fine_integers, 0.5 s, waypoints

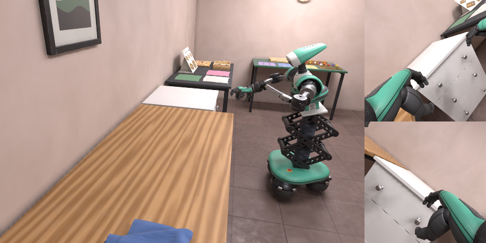R 615 -133 804, 56 13 -82, 80 18 57, 60, tips 15 9 124, 24 84 126, 6 85 126, -10 40 66, -22 39 59. L 570 172 879, 32 -10 -94, -89 30 -34, 46, tips 15 -16 125, 24 -77 125, 6 -78 125, -10 -40 66, -21 -39 60. Base. Camera 665 2297 1540, 16 -91 -39, -98 -19 3
61501,-13276,80353,16820,20969,6597,6007,1486,927,12436,2410,8404,12563,614,8463,12551,-969,4039,6621,-2172,3902,5937,57008,17225,87888,-16957,23630,-4051,4647,1516,-1587,12460,2353,-7700,12536,616,-7769,12545,-964,-3992,6606,-2092,-3943,5976,0,0,0

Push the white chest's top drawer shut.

59198,-15916,83651,17223,21946,5541,6026,1492,949,12435,2407,8422,12563,616,8448,12548,-969,4042,6634,-2156,3902,5940,57010,17239,87956,-16956,23624,-4047,4677,1534,-1544,12450,2391,-7779,12552,609,-7762,12534,-968,-3984,6595,-2130,-3959,5850,2,2,-1
